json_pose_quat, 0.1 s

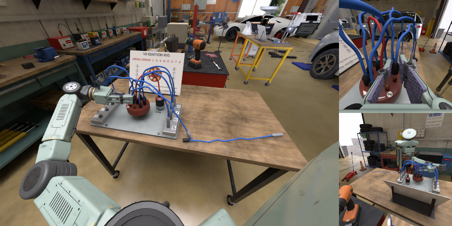R 751 -98 1022, -42 -89 -18, -91 42 2, 18. Base. Head -29 41. Camera 230 -40 1349, 66 -36 -66, -48 -88 0
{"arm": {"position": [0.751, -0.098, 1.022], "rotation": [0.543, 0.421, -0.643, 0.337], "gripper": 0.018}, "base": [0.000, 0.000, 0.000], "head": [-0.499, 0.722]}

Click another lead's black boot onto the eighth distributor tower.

{"arm": {"position": [0.752, -0.097, 1.012], "rotation": [0.549, 0.425, -0.636, 0.337], "gripper": 0.000}, "head": [-0.498, 0.722]}
